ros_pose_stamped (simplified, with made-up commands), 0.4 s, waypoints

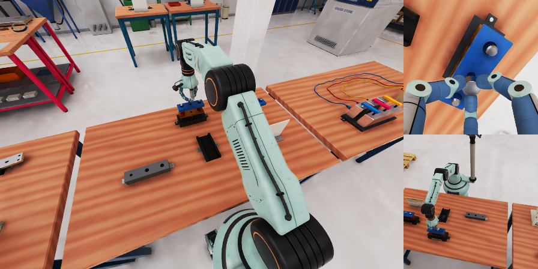R 662 22 161, 0 0 -100, 100 0 0, 16, tips 0 -15 145, 14 8 144, -15 9 145. Base. Head -20 52. Camera 38 184 658, 58 -21 -78, -35 -94 0
pose: {position: {x: 0.6619, y: 0.0223, z: 0.1609}, orientation: {x: -0.708, y: -0.706, z: -0.002, w: 0.000}}
gripper: {position: 0.0162}
thumb: {thumb_x: 0.0000, thumb_y: -0.0151, thumb_z: 0.1446}
index: {index_x: 0.0140, index_y: 0.0079, index_z: 0.1445}
middle: {middle_x: -0.0147, middle_y: 0.0087, middle_z: 0.1449}
base: {forward: 0.0000, left: 0.0000, turn_left: 0.000}
head: {pan: -0.352, tilt: 0.901}

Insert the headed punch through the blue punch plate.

pose: {position: {x: 0.6621, y: 0.0234, z: 0.1222}, orientation: {x: -0.708, y: -0.706, z: 0.000, w: 0.003}}
gripper: {position: 0.0198}
thumb: {thumb_x: 0.0000, thumb_y: 0.0109, thumb_z: 0.1276}
index: {index_x: -0.0191, index_y: -0.0108, index_z: 0.1175}
middle: {middle_x: 0.0193, middle_y: -0.0113, middle_z: 0.1162}
base: {forward: 0.0001, left: 0.0000, turn_left: 0.000}
